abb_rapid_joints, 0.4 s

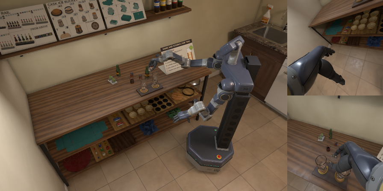R joints 10 79 -44 69 17 -95 86, 696 -118 261, 40 29 -87, 65 -76 5, 16, tips 16 26 124, 15 68 125, 7 45 63, -10 43 56, -22 42 51. L joints -5 20 45 128 13 -115 -35, 380 313 62, 0 -4 -100, -100 4 -1, 96, tips 15 12 123, 21 -106 124, 4 -106 125, -13 -107 122, -28 -104 102. Torso joints 552. Base. Camera 481 1431 1328, 14 -73 -67, -99 -16 -3
T_ROB_R: MoveAbsJ [10.4,79.4,-43.9,68.8,17.2,-95.2,86.2], vmax, fine, tool0;
T_ROB_R: g_MoveTo 15.6;
T_ROB_R: Set_thumb [16.2,26.3,124.4];
T_ROB_R: Set_index [15.0,68.4,125.2];
T_ROB_R: Set_middle [6.7,45.3,62.7];
T_ROB_R: Set_ring [-10.3,43.1,55.8];
T_ROB_R: Set_little [-22.0,42.0,50.7];
T_ROB_L: MoveAbsJ [-5.1,20.5,45.3,127.8,13.4,-115.1,-34.5], vmax, fine, tool0;
T_ROB_L: g_MoveTo 96.0;
T_ROB_L: Set_thumb [15.1,12.0,123.1];
T_ROB_L: Set_index [21.1,-105.7,124.2];
T_ROB_L: Set_middle [4.0,-106.2,125.3];
T_ROB_L: Set_ring [-12.5,-106.9,121.5];
T_ROB_L: Set_little [-28.1,-104.4,102.2];
Set_torso [552.4];
Set_base [0.0,0.0,0.0];

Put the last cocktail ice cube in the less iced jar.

T_ROB_R: MoveAbsJ [10.5,79.3,-43.9,69.0,17.3,-95.4,86.2], vmax, fine, tool0;
T_ROB_R: g_MoveTo 0.7;
T_ROB_R: Set_thumb [17.2,37.1,122.1];
T_ROB_R: Set_index [16.3,58.1,122.9];
T_ROB_R: Set_middle [6.8,45.0,62.9];
T_ROB_R: Set_ring [-10.6,42.6,55.6];
T_ROB_R: Set_little [-21.4,41.6,51.1];
T_ROB_L: MoveAbsJ [-5.2,20.4,45.3,128.0,13.5,-115.1,-34.5], vmax, fine, tool0;
Set_base [47.4,52.6,-3.8];
